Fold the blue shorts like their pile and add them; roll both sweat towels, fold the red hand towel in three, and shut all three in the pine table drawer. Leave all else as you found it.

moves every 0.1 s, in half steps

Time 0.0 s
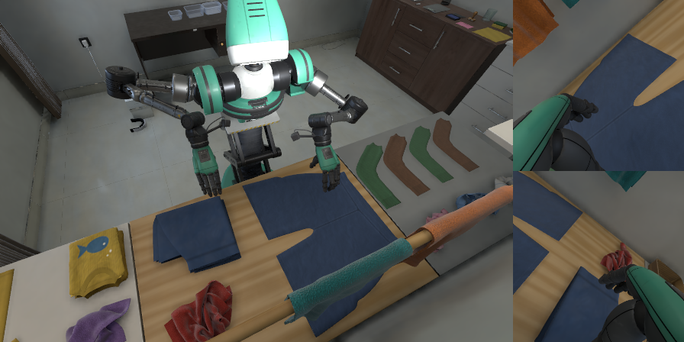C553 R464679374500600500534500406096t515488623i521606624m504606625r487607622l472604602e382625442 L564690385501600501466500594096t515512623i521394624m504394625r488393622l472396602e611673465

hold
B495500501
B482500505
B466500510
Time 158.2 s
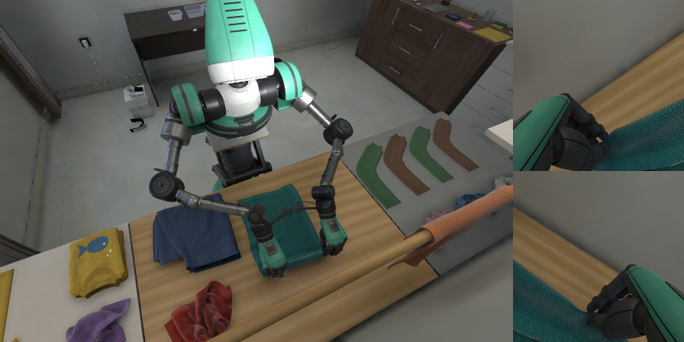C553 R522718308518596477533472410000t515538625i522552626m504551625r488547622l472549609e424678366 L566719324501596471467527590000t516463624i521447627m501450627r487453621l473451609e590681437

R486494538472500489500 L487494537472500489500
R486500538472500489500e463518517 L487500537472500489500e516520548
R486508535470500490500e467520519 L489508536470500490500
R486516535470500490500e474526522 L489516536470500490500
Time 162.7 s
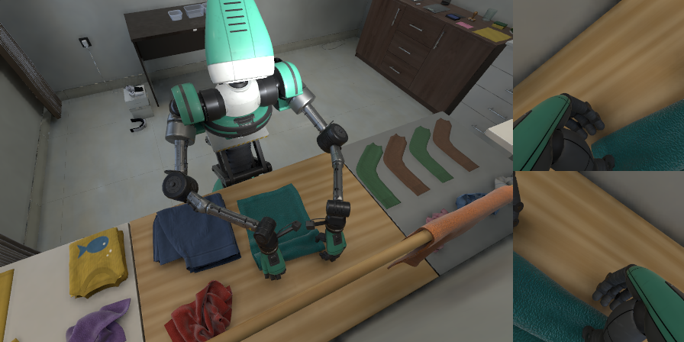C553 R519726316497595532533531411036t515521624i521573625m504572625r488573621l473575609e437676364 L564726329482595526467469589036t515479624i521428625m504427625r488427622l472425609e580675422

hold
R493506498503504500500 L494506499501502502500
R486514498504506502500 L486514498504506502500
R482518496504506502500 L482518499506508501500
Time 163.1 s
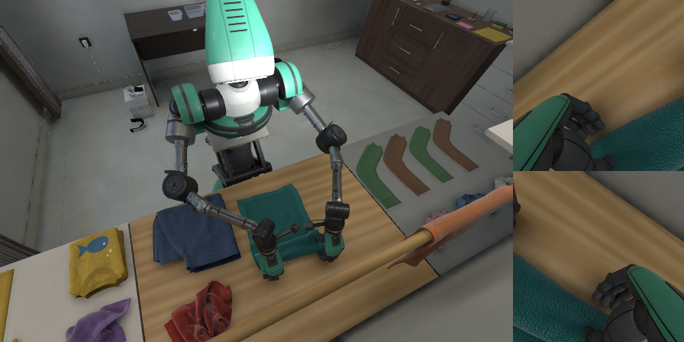C553 R517728316497594534530533410036t515521624i521573625m504572625r488573621l473575609e437676364 L562728329481594528470467589036t515479624i521428625m504427625r488427622l472425609e578675422

R484516495503506500500 L482514499504506502500
R490508497503504500500 L490508500
L494502499500502500500
L500500500
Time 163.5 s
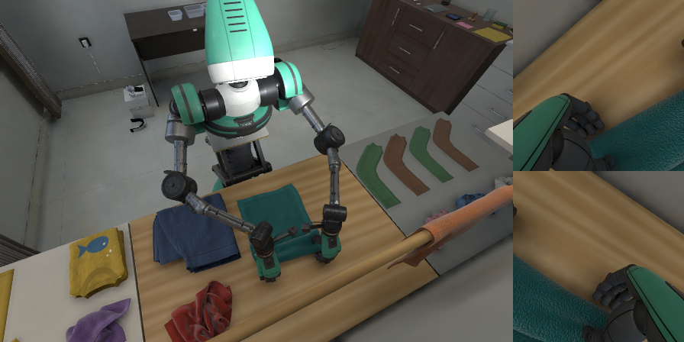C553 R515729315498594535528534410036t515521624i521573625m504572625r488573621l473575609e436677364 L560730329482594530472466590036t515479624i521428625m504427625r488427622l472425609e576676420

hold
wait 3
R500498503
hold
hold
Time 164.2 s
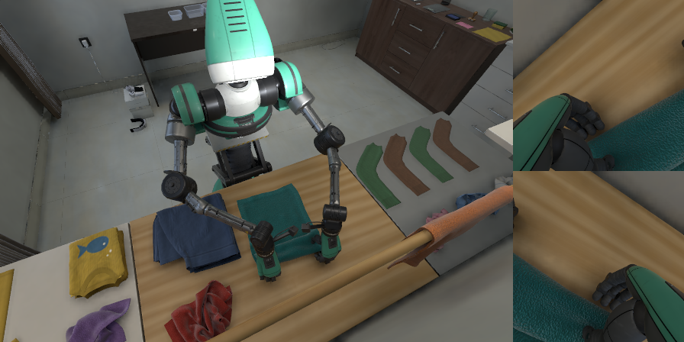C553 R516729315498594535528534410036t515521624i521573625m504572625r488573621l473575609e436677364 L560730329482594530472466590036t515479624i521428625m504427625r488427622l472425609e576676420

R500500500
hold
Rt500505500i500495500m500496500r500495500l500495500 Lt500495500i500504500m500504500r500505500l500505500
R500500500 L500500500
R500502500i500495500m500496500l500495500 L500502500i500504500m500504500r500505500l500505500
Rt500504500i500495500m500496500r500495500l500495500 Lt500496500i500504500m500504500r500505500l500505500
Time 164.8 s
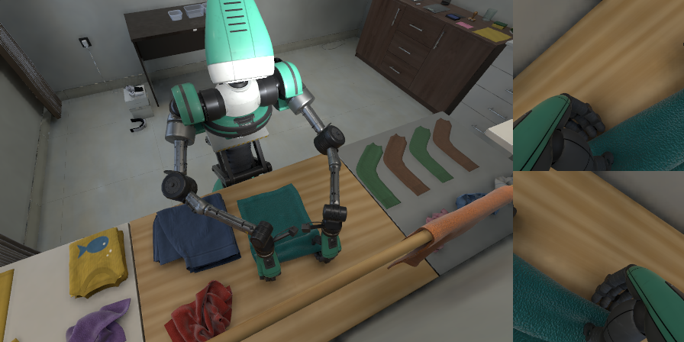C553 R516729315498594535528534410028t515526624i521568625m504569625r488568621l473570609e436677364 L560730329482594530472466590028t515474624i521432625m504431625r488432622l472430609e576676420

R500502500t500504500i500495500m500496500 L500502500i500504500m500504500r500505500l500505500
Rt500504500i500495500m500496500r500496500l500495500 L500502500t500497500i500504500m500504500r500505500l500506500
R500502500t500504500i500495500m500496500r500495500l500496500 Lt500496500i500504500m500504500r500505500l500506500
Rt500504500i500495500m500496500l500496500 L498502501i500504500m500504500r500505500l500506500
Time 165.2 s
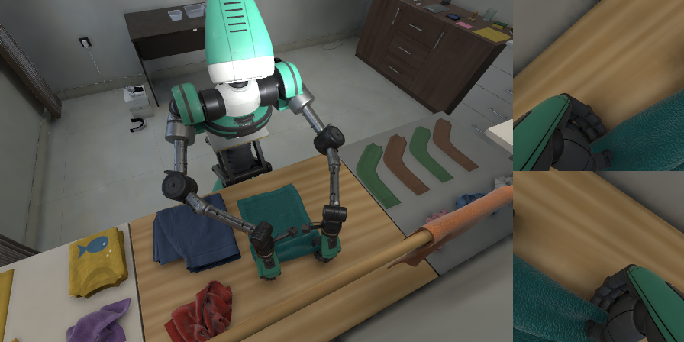C553 R516730315498594535528534410018t515530624i521562625m504564625r488563621l473565609e436677364 L560731329482594530472466590020t515471624i521436625m504436625r488438622l472437609e576676420

R498502501t500504500i500495500m500496500r500495500l500496500 Lt500496500i500504500m500504500r500505500l500506500
R498502501t500505500i500495500m500496500r500495500l500496500 L500502500t500496500i500504500m500505500r500505500l500506500
R500502500t500506500i500494500m500496500r500495500l500496500 Lt500495500i500504500m500505500r500506500l500506500
Ri500494499m500495500r500495500l500496500 Lt500494500i500505500m500505500r500506500l500506500
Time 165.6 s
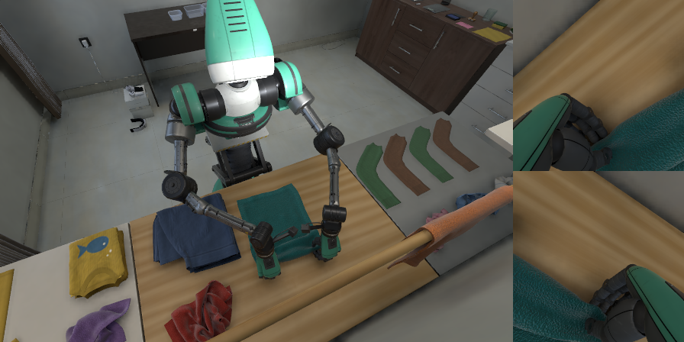C553 R516730315498594535528534410011t515532625i521558626m504559625r488557622l472560609e436677364 L560731329482594530472466590013t515469625i521441625m503440625r488444622l472444610e576676420

Rt500508499i500493499m500495500r500495500l500496500 Lt500493500i500505500m501505500r500506500l500506500
Rt500503499i500492499m500495500r500495500l500496500 Lt500498500i500506500m501506500r500506500l501505500
Ri499496499m500495500r500495500l500496500 Lt500498499i500507499m500507499r500505499
Ri499498499m500494500r500494500l500496500 Li500508499m500508499
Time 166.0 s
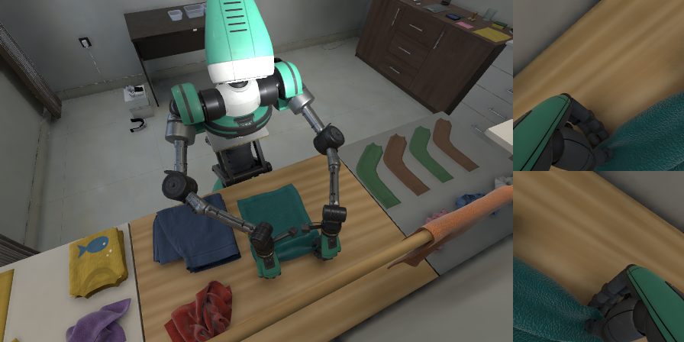C553 R516730315498594535528534410009t515530626i522555627m504554626r487552622l472555609e436677364 L560731329482594530472466590011t516470626i521445626m504444627r487451622l473450610e576676420

Ri499499499m500494500r500495500l500496500 Li500507499m500508499
Ri500501499m500494499l500495500 Li500506499m500508499r500501500
Rt501515496i500492497m500498498 Lt500488497m500503498
R502500496499500498500t503529490i499485494m501495496 L503502498t501474491i499511495m501505496
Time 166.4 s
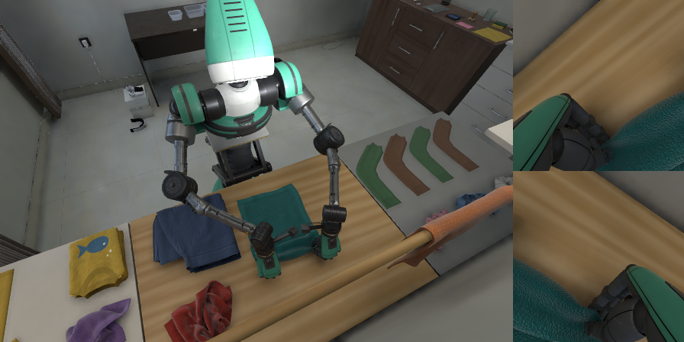C553 R516730315498594535528534410007t515528626i521551626m504550626r487548622l472550609e436677364 L560731329482594530472466590004t516469625i521450625m504451626r487453621l473451610e576676420

R509498486494500499500t504540483i498480491m501492495 L509498488494498499500t503463484i498517492m501508494
R519496471489498496500t505543481i497480490m501490495 L517496475489498496500t504462482i498519490m501510494
R526492458484498495500i497480490 L524492465484496495500
R531486455480496493500 L524488462480496493500i498520490
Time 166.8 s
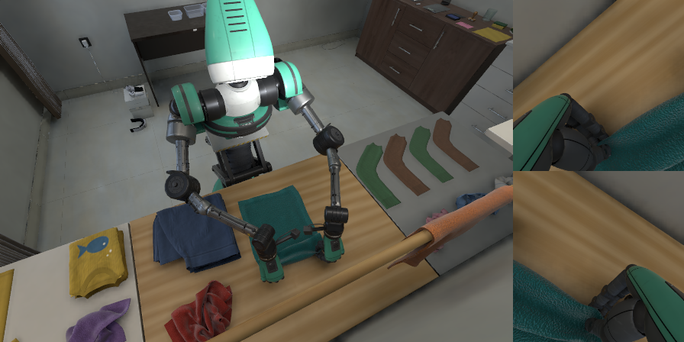C553 R519730309500596529529528408004t515532625i522552626m505551626r487548622l472549609e440677364 L563730324484596524470472591001t516465624i520449626m503449626r487453621l473451610e575676419

R527482463477496492500i497477489 L519484469477496492500t504464482
R520482473476496491500m500489494e495492496 L515482479477496492500m502511494
R509480486476496491500 L510480490477496492500
R502478499476496491500 L503478500476496491500i498522490e535506531
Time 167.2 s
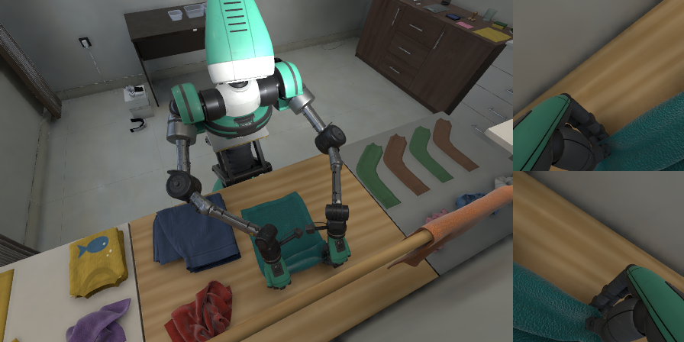C553 R524726302505599512534510406004t515533625i521553626m504551626r487548622l472549609e439675364 L567727318488599507466489594000t516464624i521448626m504448626r487453621l473451610e578676422

R495474514473498490500 L497472512473498490500
R492472523472500489500 L492470523470500490500
R491474529472500489500i497475488 L491474529470500490500m500512494
R491482532473500490500 L490482530473500490500
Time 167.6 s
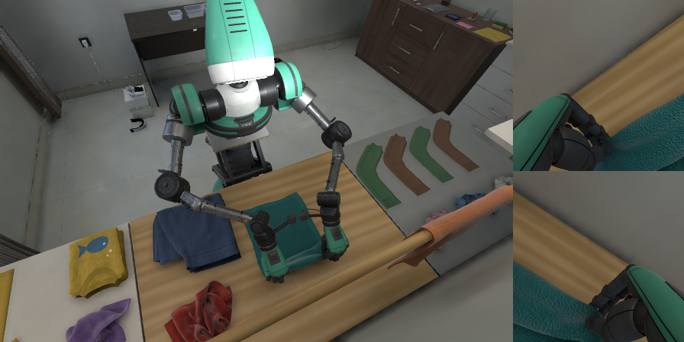C553 R523721305512599492534488407004t515534625i521553627m504552626r487548622l472549609e429678365 L566721321496599486466512593000t516464624i521449626m504448626r487453621l473451610e587679432

R490488530473500490500 L490490530473500490500t504464482
R488494531472500489500 L490494530473500490500t504464482i498523489
R488498531472500489500 L488496531473500490500m503510495
R487500532472500489500e466516518 L488498531472500489500
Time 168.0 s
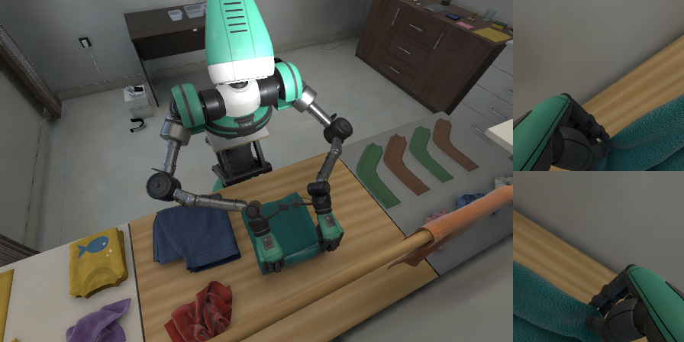C553 R521719311520594472532467411003t516534625i522554627m504552626r487548622l472549609e420682368 L564719327504594466467533589000t516463624i521448626m502451625r487453621l473451610e592684442

R487504532472500489500e469516518 L488504534470500490500t503464482
R488508534472500489500 L488510534470500490500
R489516536473500490500 L488516534472500489500
R488518534473500490500 L488520534473500490500
